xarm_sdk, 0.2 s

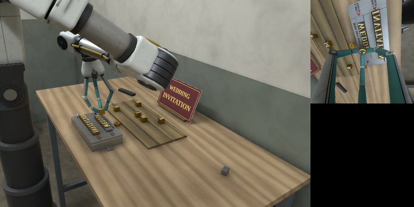R 314 93 91, 14 -1 -99, -70 70 -11, 17, tips 0 -17 199, 16 10 199, -7 5 196. Base. Camera -24 -812 529, 51 76 -40, 84 -54 3
arm.set_servo_cartesian([313.6, 92.6, 90.7, -173.6, 5.1, -134.3])
arm.set_gripper_position(82)
arm.move_thumb(0.0, -17.3, 199.3)
arm.move_index(15.8, 10.5, 199.4)
arm.move_middle(-7.0, 4.5, 196.0)
base.move(0.0, 0.0, 0.0)

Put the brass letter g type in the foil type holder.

arm.set_servo_cartesian([299.7, 129.9, 79.7, -172.1, 3.9, -119.3])
arm.set_gripper_position(10)
arm.move_thumb(0.0, -9.8, 197.1)
arm.move_index(8.1, -0.7, 195.4)
arm.move_middle(-6.7, 4.4, 195.9)
base.move(-0.1, 0.0, 0.0)
